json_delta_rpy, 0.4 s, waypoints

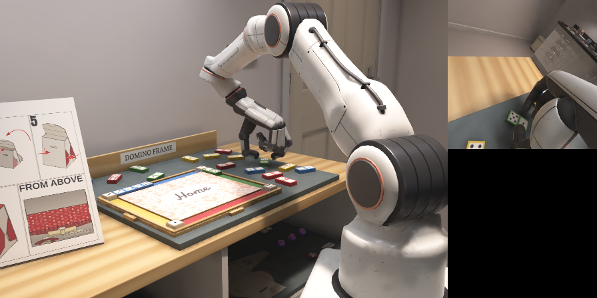R 434 -530 30, 1 0 -100, -97 -25 -1, 17, tips 24 40 155, 24 94 157, 9 62 105, -14 57 93, -30 56 84. Base. Camera 50 648 372, 39 -89 -24, -92 -40 -2

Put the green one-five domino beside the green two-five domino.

{"arm": {"position": {"x": 0.5, "y": 1.0, "z": -4.1}, "rotation": {"roll": 0.1, "pitch": 0.0, "yaw": 0.0}, "grip": 0.10, "thumb": {"thumb_x": 0.0, "thumb_y": 2.0, "thumb_z": 0.0}, "index": {"index_x": 0.0, "index_y": -4.0, "index_z": 0.0}, "middle": {"middle_x": -0.3, "middle_y": -0.1, "middle_z": -0.5}, "ring": {"ring_x": 0.0, "ring_y": 0.1, "ring_z": 0.0}, "little": {"little_x": 0.3, "little_y": -0.1, "little_z": 0.1}}, "base": {"forward": 0.0, "left": -0.1, "turn_left": 0.0}}
